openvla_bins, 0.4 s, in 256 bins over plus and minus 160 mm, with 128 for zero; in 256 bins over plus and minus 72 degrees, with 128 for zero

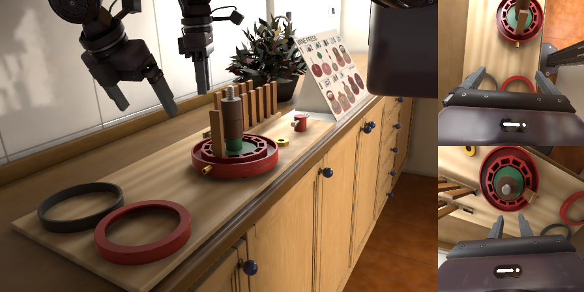R -35 -135 819, 8 93 35, -13 36 -92, 32. L -131 -72 636, 32 68 66, 83 14 -54, 110. Base. Camera 360, -7 -93 -35

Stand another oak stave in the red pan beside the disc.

164 117 206 122 64 104 75 128 128 129 128 128 128 255 128 128 128
